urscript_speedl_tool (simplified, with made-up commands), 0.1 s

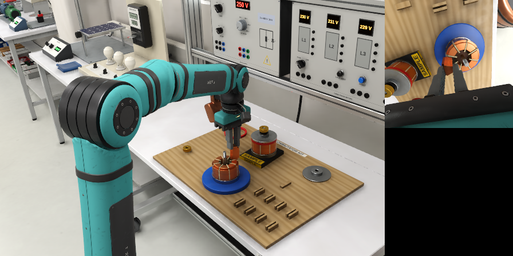R 74 660 1102, -2 100 -1, -82 -2 -58, 17. Camera 796, -4 47 88, 100 9 0

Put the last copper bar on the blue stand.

speedl(in_tool([0.000, 0.004, 0.019, 0.00, 0.00, 0.00]), a=5)
rq_move(254)
